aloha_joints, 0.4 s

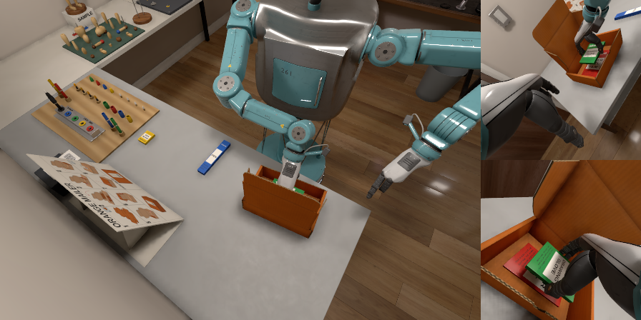R joints 82 -9 -87 74 34 -87 84, 529 123 81, 0 -1 -100, 100 0 0, 71, tips 14 8 124, 22 95 127, 3 92 125. L joints 28 103 -26 124 93 -40 4, 433 373 181, 0 0 -100, -90 44 0, 69, tips 15 10 124, 15 -104 124, 6 -43 74. Torso joints 240. Base. Camera 915 192 853, -47 -29 -83, -46 89 -5
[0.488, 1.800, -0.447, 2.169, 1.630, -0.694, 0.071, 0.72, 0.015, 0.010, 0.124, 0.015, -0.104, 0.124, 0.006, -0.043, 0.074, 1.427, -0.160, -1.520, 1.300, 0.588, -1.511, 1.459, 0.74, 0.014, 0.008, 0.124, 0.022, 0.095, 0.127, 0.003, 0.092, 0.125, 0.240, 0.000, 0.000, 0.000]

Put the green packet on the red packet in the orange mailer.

[0.488, 1.799, -0.447, 2.169, 1.630, -0.694, 0.071, 0.72, 0.015, 0.011, 0.123, 0.015, -0.104, 0.124, 0.006, -0.043, 0.074, 1.344, -0.171, -1.570, 1.200, 0.521, -1.391, 1.464, 0.58, 0.013, 0.016, 0.124, 0.022, 0.095, 0.127, 0.004, 0.085, 0.125, 0.240, 0.000, 0.000, 0.000]
